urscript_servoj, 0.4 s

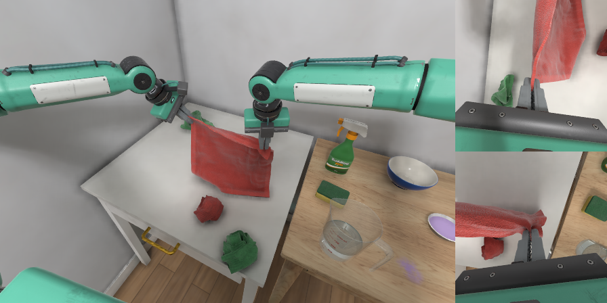R joints 107 6 -107 82 99 -76 60, 626 64 981, 17 -3 -98, 25 -97 7, 3. L joints 111 63 -112 106 95 -50 -63, 651 309 1008, 46 -34 -82, -84 15 -53, 3. Torso joints 590. Base. Head 17 42. Camera 136 27 1388, 71 22 -67, 29 -96 0
servoj([1.8714, 0.0994, -1.8758, 1.4376, 1.7273, -1.3270, 1.0421]) # right
rq_move(247) # right
servoj([1.9370, 1.1069, -1.9536, 1.8415, 1.6655, -0.8703, -1.1028]) # left
rq_move(249) # left
set_torso([0.590])
set_base([0.000, 0.000, 0.0000])
set_head([0.2951, 0.7319])

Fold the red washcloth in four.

servoj([1.8918, 0.1076, -1.8645, 1.4746, 1.7373, -1.3381, 1.0669]) # right
rq_move(246) # right
servoj([2.0021, 1.1479, -1.9662, 1.9109, 1.6721, -0.9120, -1.0745]) # left
rq_move(253) # left
set_base([0.000, 0.000, 0.0001])
set_head([0.2933, 0.7305])
